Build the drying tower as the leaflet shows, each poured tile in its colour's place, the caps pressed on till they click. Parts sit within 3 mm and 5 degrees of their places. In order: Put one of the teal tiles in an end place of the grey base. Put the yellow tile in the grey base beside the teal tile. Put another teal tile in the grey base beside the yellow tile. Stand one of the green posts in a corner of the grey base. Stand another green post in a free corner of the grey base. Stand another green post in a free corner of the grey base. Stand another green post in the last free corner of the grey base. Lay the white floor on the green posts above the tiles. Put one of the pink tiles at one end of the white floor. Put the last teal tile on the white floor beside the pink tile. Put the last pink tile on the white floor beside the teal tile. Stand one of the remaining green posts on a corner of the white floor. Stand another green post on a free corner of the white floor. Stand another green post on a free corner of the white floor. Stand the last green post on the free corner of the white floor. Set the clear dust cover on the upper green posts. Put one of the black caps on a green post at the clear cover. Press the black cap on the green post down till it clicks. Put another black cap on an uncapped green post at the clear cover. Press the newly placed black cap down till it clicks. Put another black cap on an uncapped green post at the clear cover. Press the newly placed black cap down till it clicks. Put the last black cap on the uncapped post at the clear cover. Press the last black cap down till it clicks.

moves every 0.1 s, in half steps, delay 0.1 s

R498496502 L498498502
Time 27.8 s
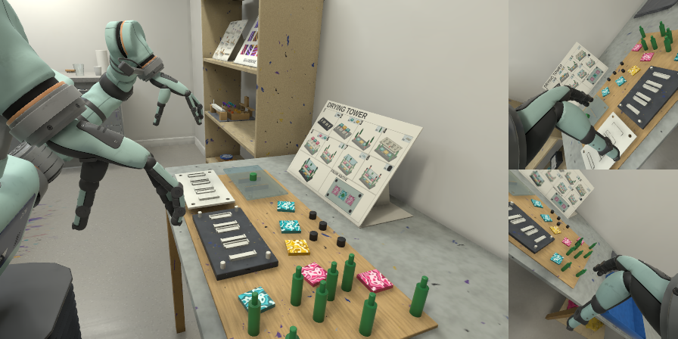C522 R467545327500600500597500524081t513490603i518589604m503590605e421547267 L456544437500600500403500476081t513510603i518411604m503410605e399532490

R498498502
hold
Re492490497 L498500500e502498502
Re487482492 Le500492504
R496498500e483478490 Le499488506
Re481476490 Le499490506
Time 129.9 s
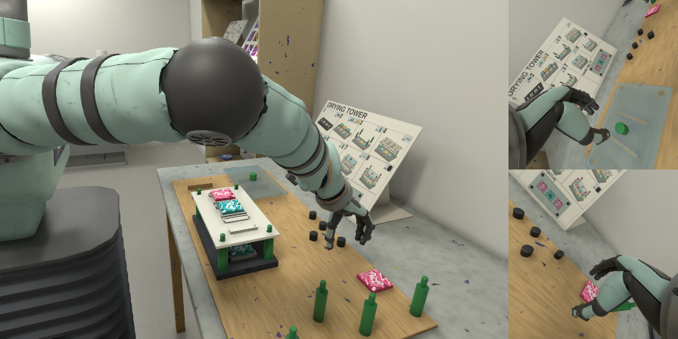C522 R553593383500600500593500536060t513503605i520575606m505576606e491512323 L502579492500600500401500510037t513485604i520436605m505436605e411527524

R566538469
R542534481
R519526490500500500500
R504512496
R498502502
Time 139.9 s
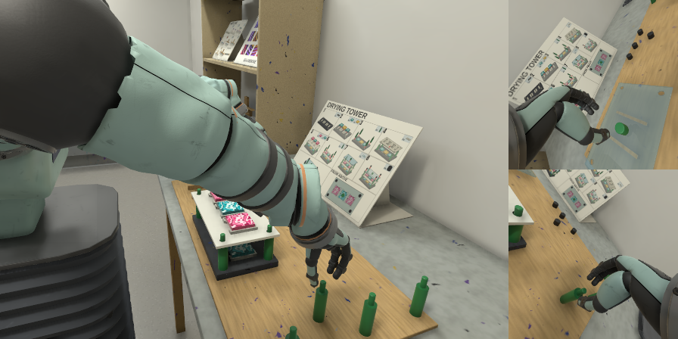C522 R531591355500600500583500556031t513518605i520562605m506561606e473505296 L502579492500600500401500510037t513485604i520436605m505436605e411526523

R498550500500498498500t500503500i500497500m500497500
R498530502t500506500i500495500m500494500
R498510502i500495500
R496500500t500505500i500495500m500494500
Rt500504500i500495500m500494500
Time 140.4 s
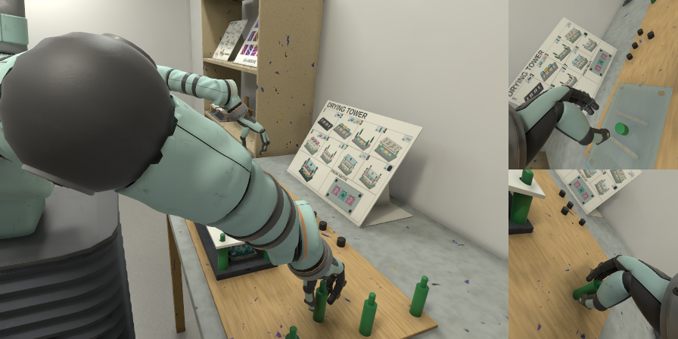C522 R531601355500600500582499557021t513523605i520557605m506555606e475510297 L502579492500600500401500510037t513485604i520436605m505436605e411526523

R498496500t500504500i500495500m500494500
Rt500499500i500494500m500499500
Ri500494500m500500499
Ri500494500
R498494500t500507499i500499499m500496499
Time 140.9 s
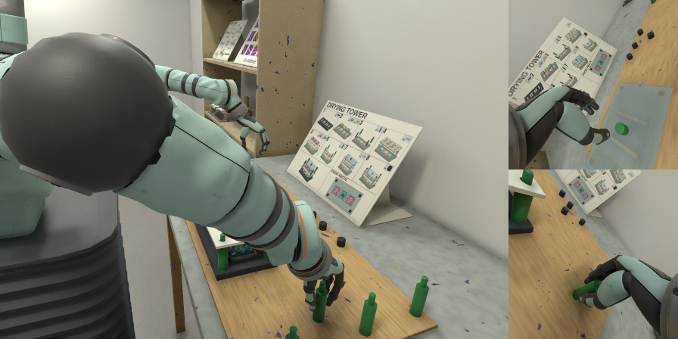C522 R531601355500600500582499557016t513522605i520550606m506552606e475510297 L502579492500600500401500510037t513485604i520436605m505436605e411526523

R496480502t501512497i499498498m499494498
R495462507t501510498i499500499m499495499
R487440525498496500500t501509498i499497499e495464506
R477426542498492500500t501509498m500495498
R469428561500490500500i499495499m500494498
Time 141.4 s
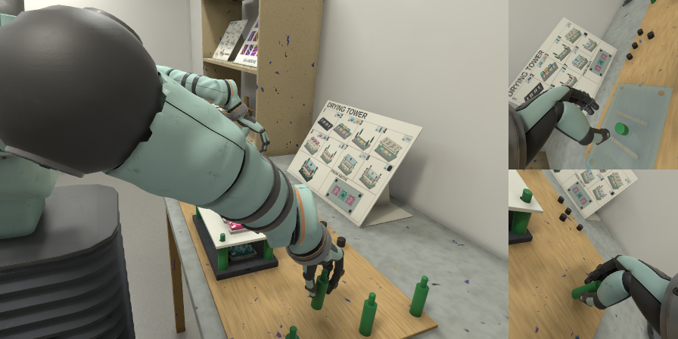C522 R529589360501600500581499559014t513525605i520551606m505551606e473503297 L502579492500600500401500510037t513485604i520436605m505436605e411526523

R463438574500488502500t500510497i499495498m500494497
R460448582500486502500t500511497m500493497
R458456586500486500500t500512496i499495498
R458462590500484500500e529480546
R458468590502484500500e532480556
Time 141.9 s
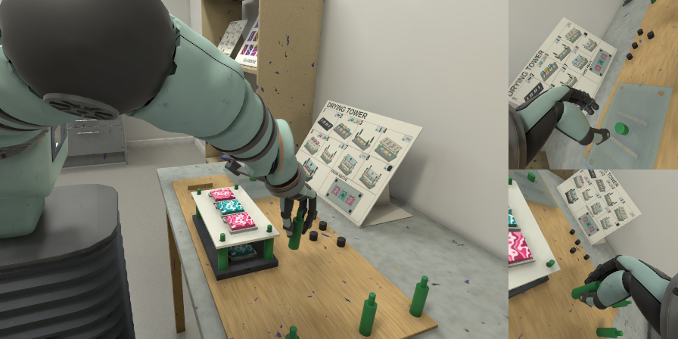C522 R519576380500600499573500568013t513525605i519550605m506551605e477498305 L502579492500600500401500510037t513485604i520436605m505436605e411526523

R455472592502484500500
R455476592500484500500
R455480592500484500500
R455482594502484500500
R455488594502484500500e525488581
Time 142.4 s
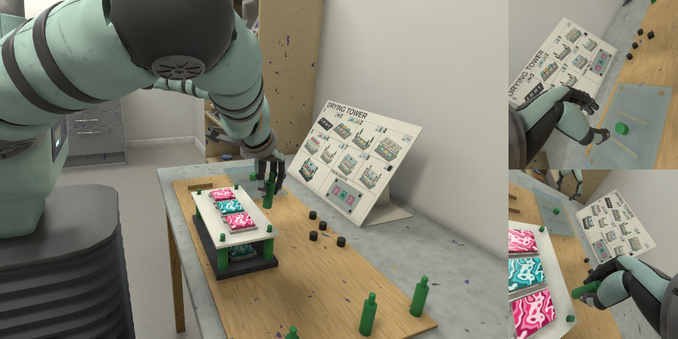C522 R507570406500600499562500578013t513525604i519550605m506551605e486494323 L502579492500600500401500510037t513485604i520436605m505436605e411526523

R455492592500484500500e522492589
R453494591500484500500e518500587
R453500591502484500500e514506590
R458510586502484500500
R463516576502486500500
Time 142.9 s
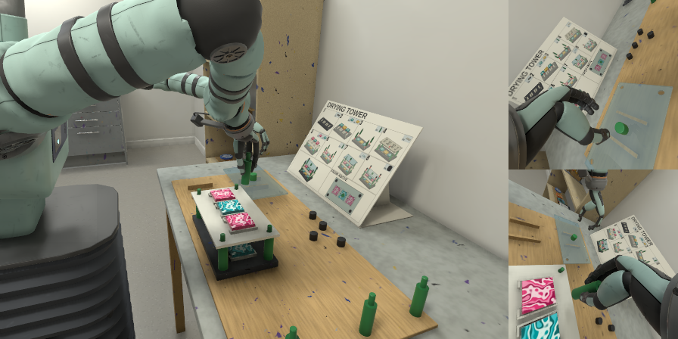C522 R495570432500600499549501587013t513525604i519550605m506551605e490494347 L502579492500600500401500510037t513485604i520436605m505436605e411526523

R474524549502490500500
R487524523
R495512506
R498502498
hold
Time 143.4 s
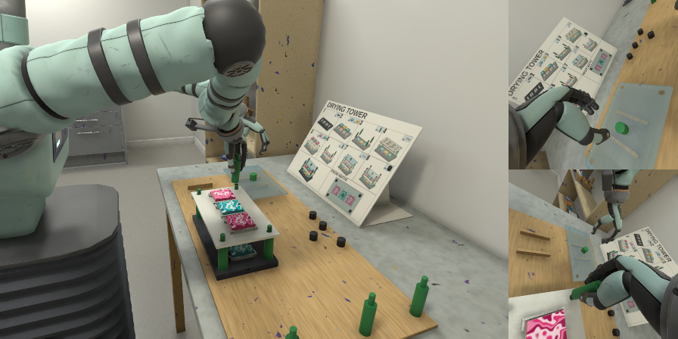C522 R491575442500600500544500590013t513525604i519550605m506551605e491498355 L502579492500600500401500510037t513485604i520436605m505436605e411526523

hold
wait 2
R500498496
R501498494t499512497i500496499m499493497
hold
hold
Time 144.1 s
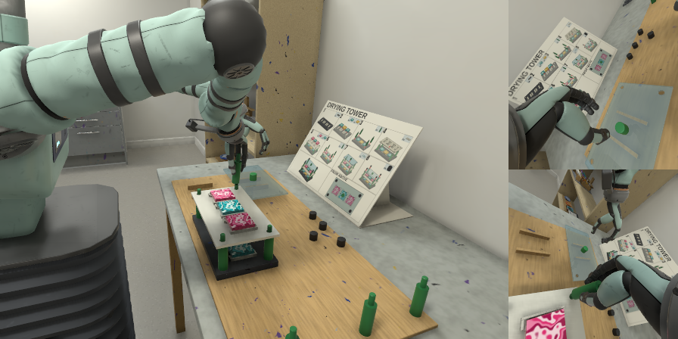C522 R491575442500600500544500590013t513525604i520550605m505551605e491498354 L502579492500600500401500510037t513485604i520436605m505436605e411526523

hold
Rt500510498
Ri499497499
Rt500510497
hold
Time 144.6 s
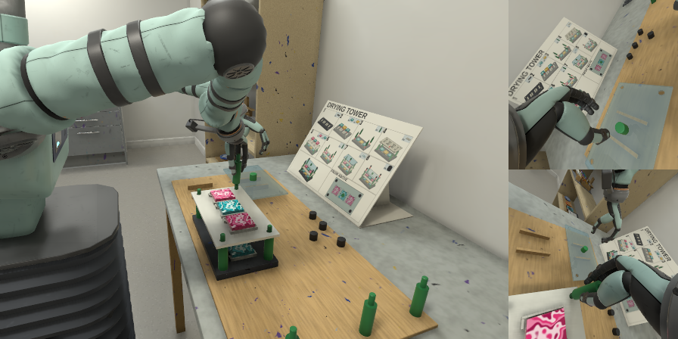C522 R491575442500600500544500590013t512525605i520550605m505551605e491498354 L502579492500600500401500510037t513485604i520436605m505436605e411526523

hold
R496498498498500496500
R492500499497498488500
R492502499500498486500
R494506499
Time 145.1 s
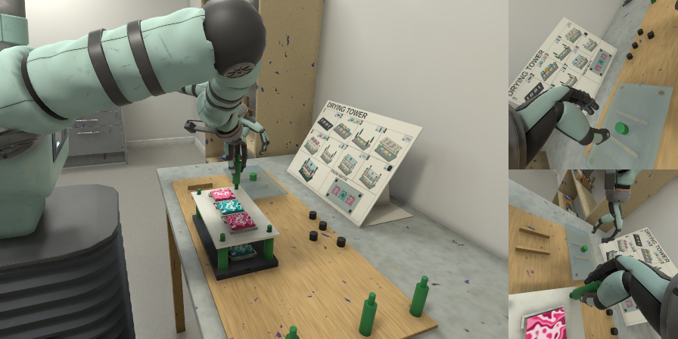C522 R490576442507600499543498590013t512525605i520550605m505551605e491499356 L502579492500600500401500510037t513485604i520436605m505436605e411526523

R496508498
R498508498
R498508498
R498510498
R498508498
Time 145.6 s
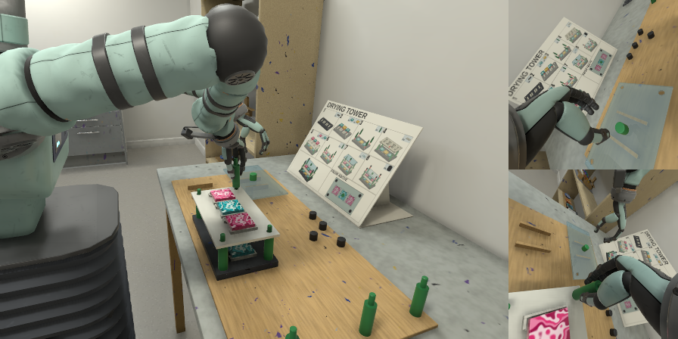C522 R490579442507600499543498590013t512525605i520550605m505551605e492501356 L502579492500600500401500510037t513485604i520436605m505436605e411526523

R498502498
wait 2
Rt500505499i500498500m500496499
Rt500499500i500499500m500499500
R498496498i500501500m500501500
Rt500499500i500502500m500502500
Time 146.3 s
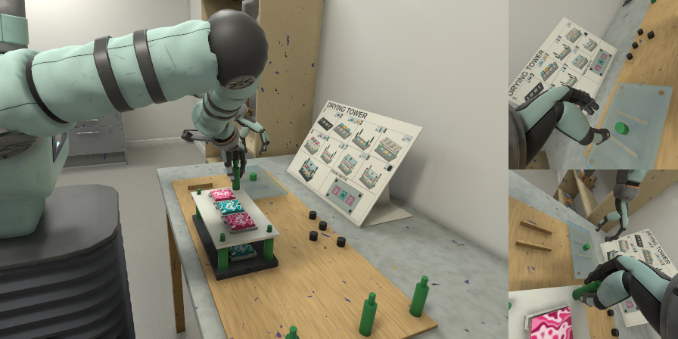C522 R490580442507600499543498590015t512523605i520550606m505551606e492502356 L502579492500600500401500510037t513485604i520436605m505436605e411526523

R498494498t500499500i500503500m500503500
R498490498t500497500i500503500m500503500
R498476498t500493500i500509500m500508500
R498460498t500495500
R498442498
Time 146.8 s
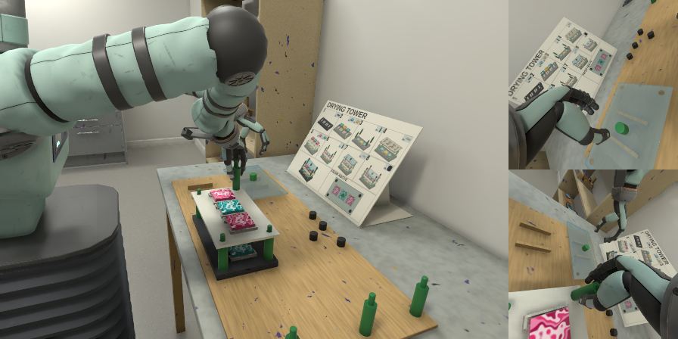C522 R490576442507600499543498590026t512519605i520557606m505558606e491498356 L502579492500600500401500510037t513485604i520436605m505436605e411526523

R501430494e483448486
R511442477500502500500e485454472
R523462456500506500500
R540482432500508502500
R550496415500508502500
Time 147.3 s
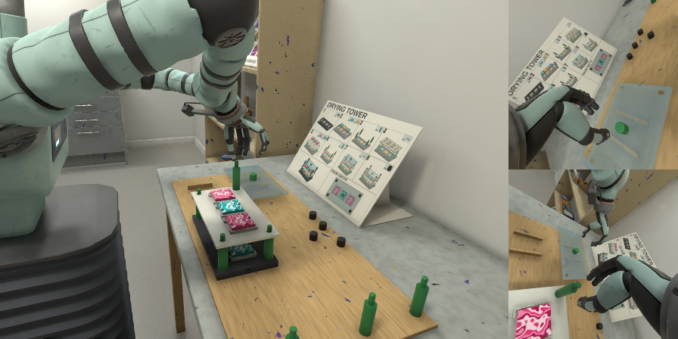C522 R494563435507600499545497589031t512517605i520561606m505561606e488489344 L502579492500600500401500510037t513485604i520436605m505436605e411526523

R555504410502510502500
R555508410500510502500
R555510410500510502500
R552512411500510502500
R552514411500510502500e481512439
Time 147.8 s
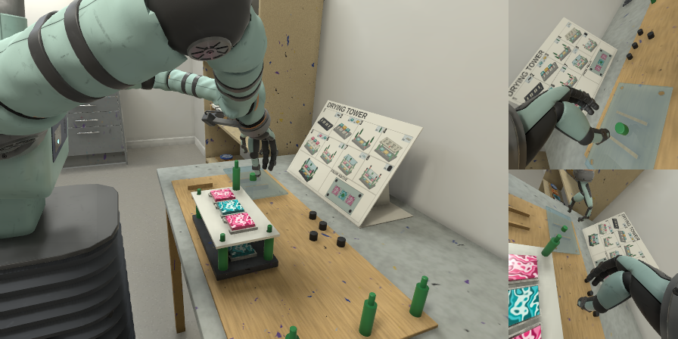C522 R510565411505600500553498584031t512517605i520561606m505561606e485493321 L502579492500600500401500510037t513485604i520436605m505436605e411526523

R552516411500510502500e478508445
R552516411500510500500
R552518413500510500500
R554520414500510502500
R554522414500510502500
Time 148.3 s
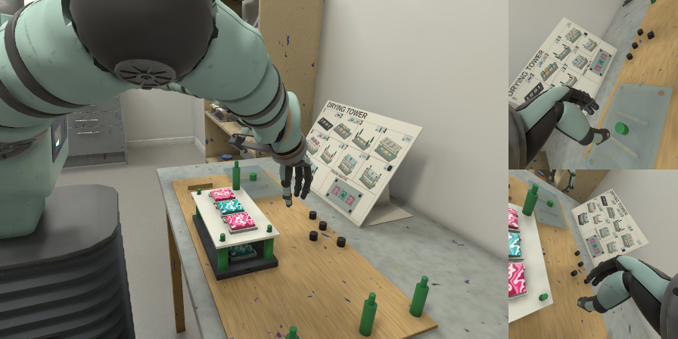C522 R525571386503600500561498579031t512517605i520561606m505561606e478497307 L502579492500600500401500510037t513485604i520436605m505436605e411526523

R552522413500508502500
R552522413500508502500
R552524415498510500500
R550526415498510500500
R548528419500508500500
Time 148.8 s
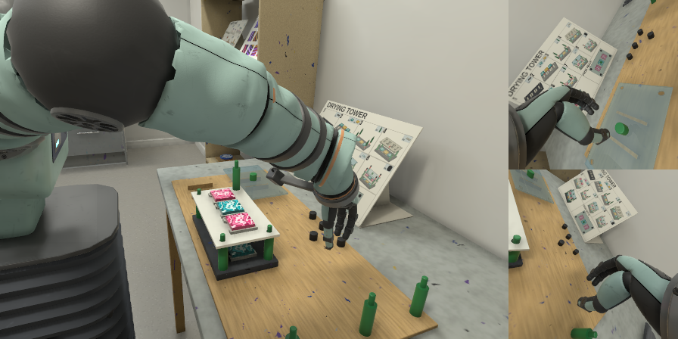C522 R540578362501600500568500573031t512517605i520561606m505561606e475504299 L502579492500600500401500510037t513485604i520436605m505436605e411526523

R544528429500508500500
R530526451
R513522473500502500500
R503512490
hold
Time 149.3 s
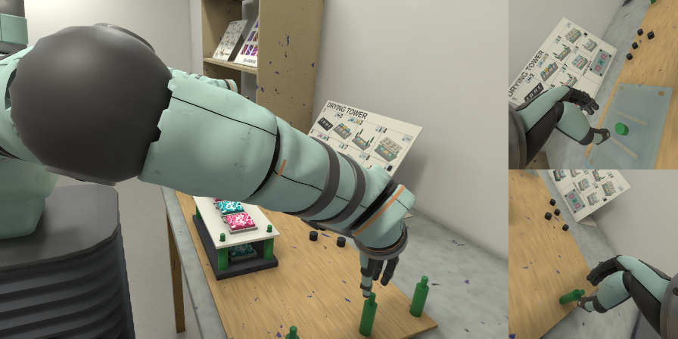C522 R549586348500600500572500570031t512517605i520561606m505561606e476510298 L502579492500600500401500510037t513485604i520436605m505436605e411526523

R498496502
hold
R498502502e507496509
R498526502
R498548504
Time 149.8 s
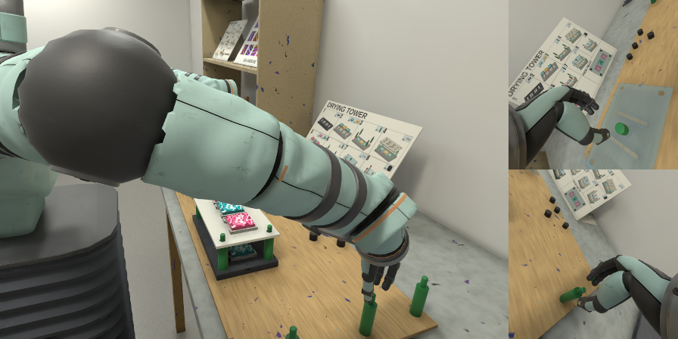C522 R549591348500600500571500570031t512517605i520561606m505561606e477510299 L502579492500600500401500510037t513485604i520436605m505436605e411526523

R496558504498502500500
R498550502t501504500i500496500m501496500
R498530502t501507500i500494500m501494500
R498510502i500494500m500494500
Rt500506500i500494500m500494500
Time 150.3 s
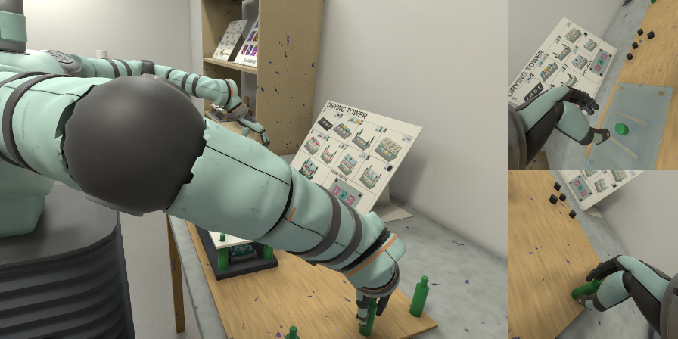C522 R550601348500600500572500569021t513522605i520556606m505556606e480517302 L502579492500600500401500510037t513485604i520436605m505436605e411526523

R496496500t500505500i500494500m500494500
Rt500505500i500494500m500494500
Rt500501499i500498499m500498499
Rt500506498i499497499m500497498
Rt501511496i499496498m500496497
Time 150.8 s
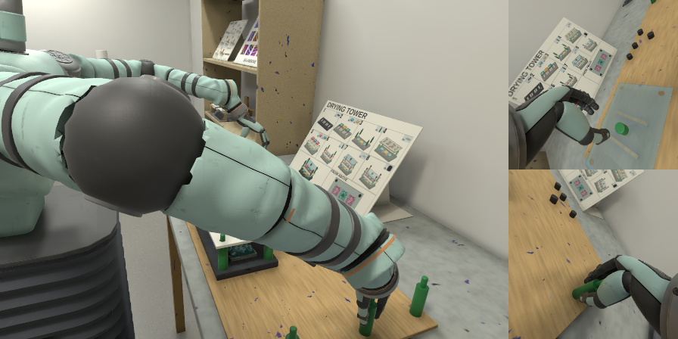C522 R549601348500600499572500569015t513524605i520552606m505552606e480517302 L502579492500600500401500510037t513485604i520436605m505436605e411526523

Rt501514496i499495498m500495497
Rt501512497i499494498
R496494504
Rm499495498
hold
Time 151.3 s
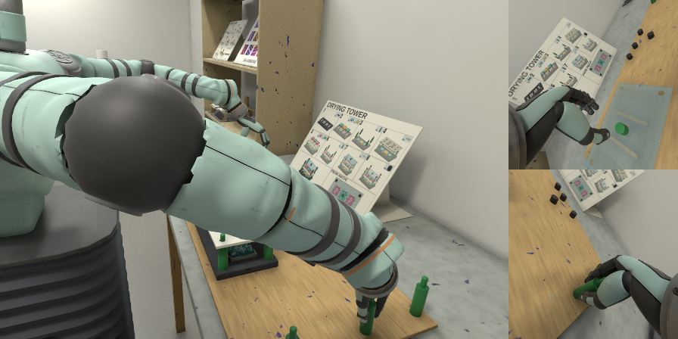C522 R549600349500600499572500569013t513526604i520552605m506552605e480516302 L502579492500600500401500510037t513485604i520436605m505436605e411526523

hold
R491482509 Le506510503
R482464518
R466452536
R449442557
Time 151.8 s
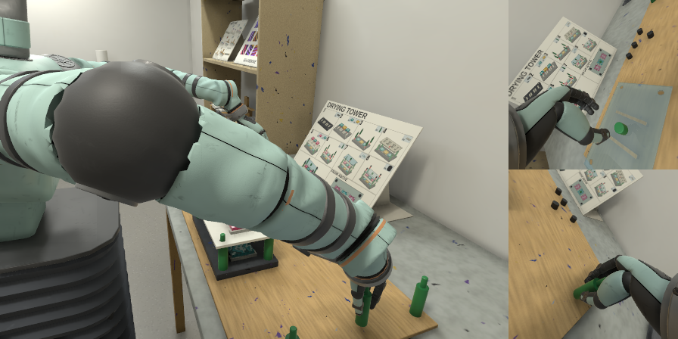C522 R546594353500600499572500569013t513526604i520552605m505552605e478511301 L502579492500600500401500510037t513485604i520436605m505436605e411527524

R436446565
R432448569
R431452573
R433454573
R431458575502498502500
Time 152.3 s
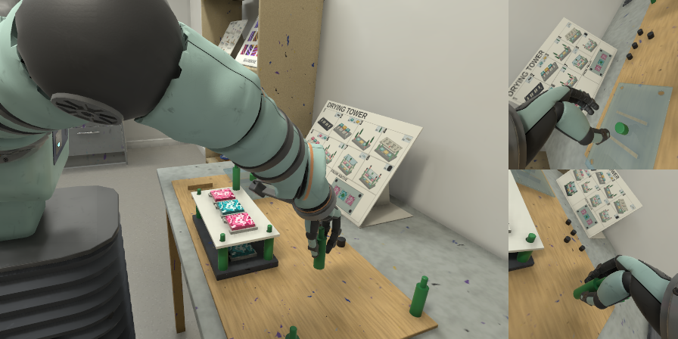C522 R528581372501600499572500569013t513526604i520552605m505552605e476500302 L502579492500600500401500510037t513485604i520436605m505436605e411527524

R431460573
R432464571e515484530
R436474567e518482534
R454490549e519492530
R473504527e515500524
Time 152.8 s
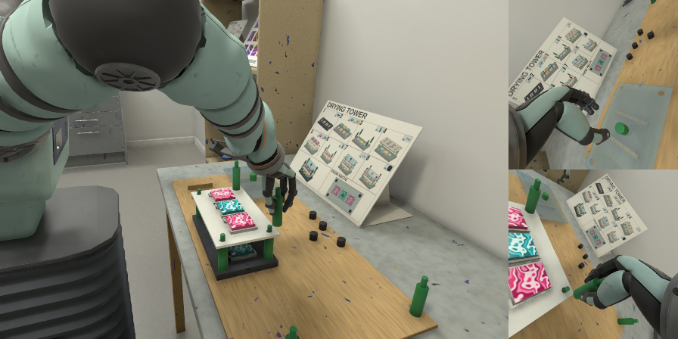C522 R512574390500600500571500570013t513526604i520552605m505552605e479496309 L502579492500600500401500510037t513485604i520436605m505436605e411527524

R487506511e510504515
hold
hold
hold
hold
hold
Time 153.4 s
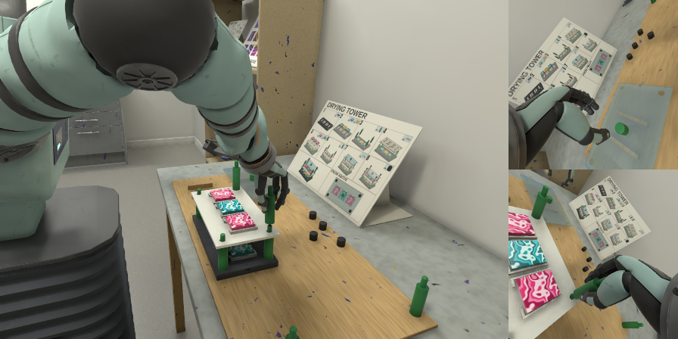C522 R510575391500600500571500570013t513526604i520552605m505552605e480496310 L502579492500600500401500510037t513485604i520436605m505436605e411527524

hold
R500500498
hold
Rt500511497i499493498m500496499
hold
hold
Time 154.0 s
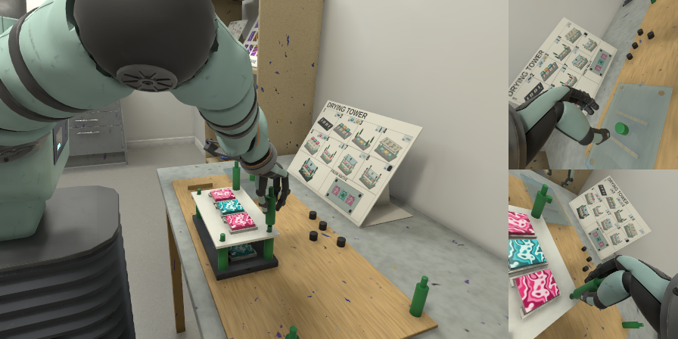C522 R510575391500600500571500570013t512526604i521551605m505552606e480496310 L502579492500600500401500510037t513485604i520436605m505436605e411527524

hold
hold
hold
R496498498502500498500
R494500495504500496500
R496504496
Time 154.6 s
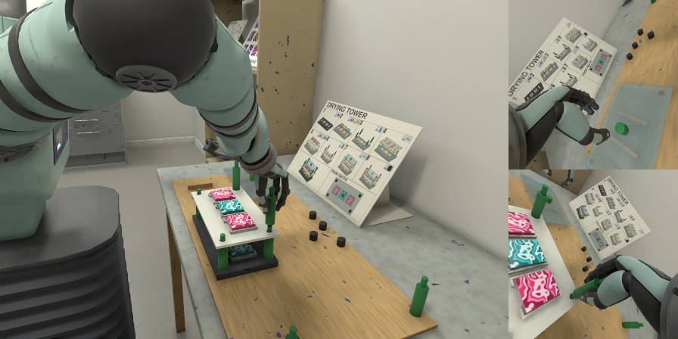C522 R510576391501600501571499570013t512526604i521551605m505552606e480497309 L502579492500600500401500510037t513485604i520436605m505436605e411527524

R498506498
R498508500
R498508500
R498508500
R498508500
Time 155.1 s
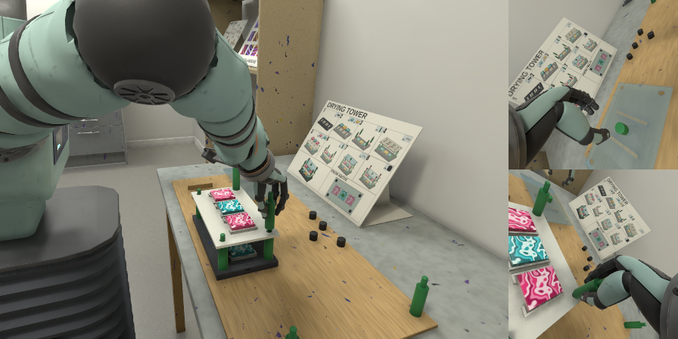C522 R510578391501600502571498570013t512526604i521551605m505552606e481499309 L502579492500600500401500510037t513485604i520436605m505436605e411527524

R498508500
hold
hold
hold
Rt501506499i499497499m500497499
R498496498t500501500i500499500m500499500
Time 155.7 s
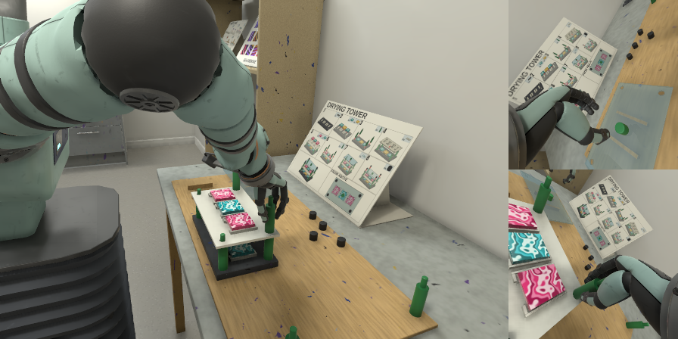C522 R510580391501600502571498570013t512526604i521551605m505552606e481500310 L502579492500600500401500510037t513485604i520436605m505436605e411527524

Rt500499500i500501500m500501500
Rt500499500i500502500m500502500
R498496500t500498500i500503500m500503500
R498490500t500498500i500503500m500503500
R496476500t500493500i500508500m500507500
